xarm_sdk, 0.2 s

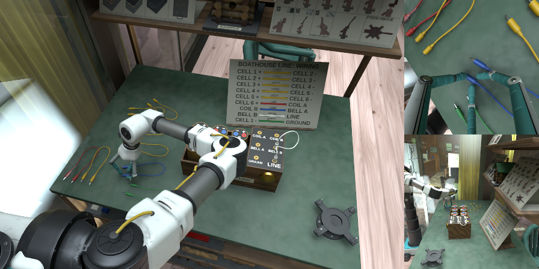R 431 61 20, -10 32 -94, 27 -90 -33, 23, tips 0 -17 199, 15 9 200, -15 9 200. Base. Camera -65 -389 992, 60 14 -78, 19 -98 -3
arm.set_servo_cartesian([430.9, 61.3, 19.8, -160.7, 0.3, 16.8])
arm.set_gripper_position(109)
arm.move_thumb(0.0, -17.4, 199.5)
arm.move_index(15.4, 9.0, 199.9)
arm.move_middle(-15.2, 9.0, 199.8)
base.move(0.0, 0.0, 0.0)

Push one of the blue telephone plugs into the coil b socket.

arm.set_servo_cartesian([430.1, 61.5, 11.0, -160.7, 0.2, 16.8])
arm.set_gripper_position(108)
arm.move_thumb(0.0, -17.2, 199.6)
arm.move_index(15.6, 9.1, 199.6)
arm.move_middle(-15.6, 8.9, 199.6)
base.move(0.1, 0.1, 0.0)
